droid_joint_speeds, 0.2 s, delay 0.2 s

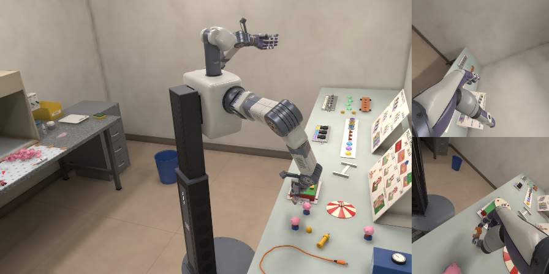R joints 43 108 -104 116 -29 31 68, 187 -415 86, -11 7 -99, 49 87 1, 15, tips 15 26 124, 15 67 126, 7 44 66, -10 42 58, -21 41 53. L joints 87 49 -44 131 -140 97 -15, 541 183 661, 82 -57 3, -54 -76 36, 96, tips 15 12 123, 21 -106 124, 4 -106 125, -13 -107 122, -28 -104 102. Torso joints 793. Base. Camera -666 -1398 990, 38 82 -42, 89 -45 -8

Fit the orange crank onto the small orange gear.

[0.02, -0.67, 0.32, -0.65, 0.22, 0.62, 1.08, 0.99, -0.002, -0.011, 0.002, -0.002, 0.012, 0.003, 0.000, -0.003, 0.008, 0.000, 0.000, 0.000, -0.001, -0.006, 0.006, -0.01, 0.01, 0.00, 0.00, 0.00, -0.01, 0.00, 0.00, 0.000, 0.000, 0.000, 0.000, 0.000, 0.000, 0.000, 0.000, 0.000, 0.000, 0.000, 0.000, 0.000, 0.000, 0.000, 0.000, 0.000, 0.000, 0.00]
